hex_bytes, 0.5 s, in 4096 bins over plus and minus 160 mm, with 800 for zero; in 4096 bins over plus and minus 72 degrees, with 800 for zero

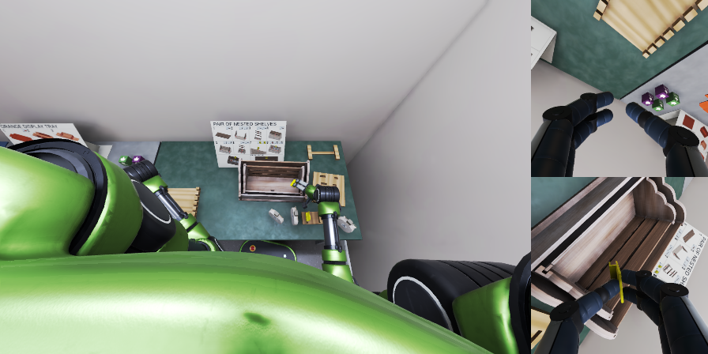R 163 832 344, -52 60 61, -62 -75 21, 0, tips 0 -7 145, 12 8 146, -12 8 146. L -501 704 325, -19 84 51, -86 11 -50, 14, tips 0 16 145, 12 -16 147, -12 -15 147. Base. Camera 1021, 0 91 42, 100 0 0

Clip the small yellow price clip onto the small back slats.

7419F194982F9A5434FFF8008008008008008008008008007FE7FE803800800800E27800800800800800800800800800800800800
